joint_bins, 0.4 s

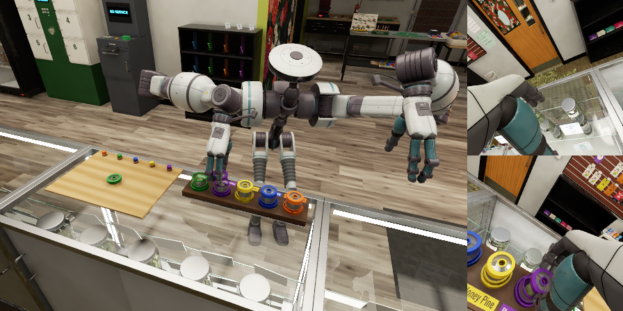R joints -8 115 64 120 78 -83 72, 688 -331 110, 2 -2 -100, 94 -34 2, 45, tips 21 23 153, 34 89 155, 8 88 154. L joints 146 39 -73 87 76 -95 46, 832 173 264, 0 0 -100, -100 0 0, 119, tips 21 14 152, 30 -130 154, 6 -130 154. Torso joints 283. Base. Camera 1462 -301 678, -84 2 -54, 1 100 2

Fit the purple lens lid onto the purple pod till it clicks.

127 130 127 129 127 129 131 64 128 128 128 128 128 128 128 128 128 128 128 128 128 128 128 128 255 128 128 128 128 128 128 128 128 128 128 128 128 128
